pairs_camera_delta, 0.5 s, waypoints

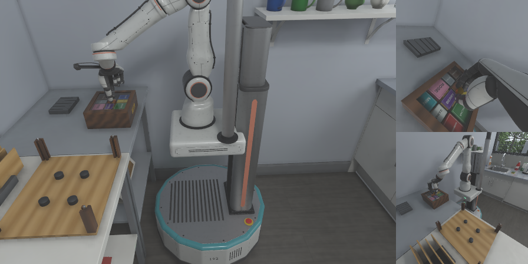R -419 -171 1260, -1 81 58, -27 -56 78, 17, tips 22 47 176, 35 85 179, 9 84 178, -15 60 80, -31 59 73. Base. Camera 1441, -1 -83 -55

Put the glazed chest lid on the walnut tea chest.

position x=+0 y=+0 z=-1 grip=+17 thumb thumb_x=+0 thumb_y=-8 thumb_z=+0 index index_x=-1 index_y=+9 index_z=-1 middle middle_x=+0 middle_y=+11 middle_z=+0 ring ring_x=+0 ring_y=-3 ring_z=+8 little little_x=+0 little_y=-3 little_z=+7 | base forward=+0 left=+0 turn_left=+0.0
